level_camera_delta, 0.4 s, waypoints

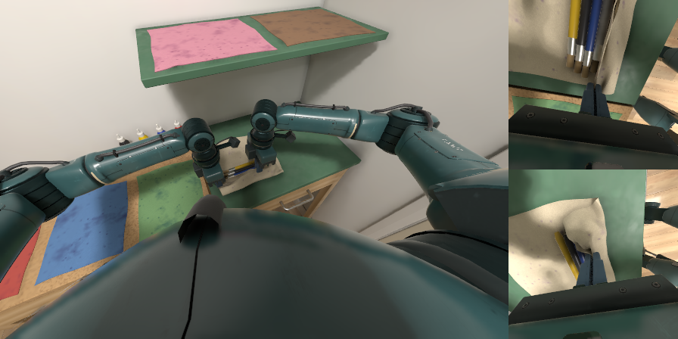R 15 467 344, -5 100 -2, 39 0 -92, 3. L -117 474 290, 5 100 1, 39 -1 -92, 2. Base. Head -13 54. Camera 1308, 0 81 59, 100 0 0

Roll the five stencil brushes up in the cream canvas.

R503486502500500500501 L502482501500500500501 B500500500
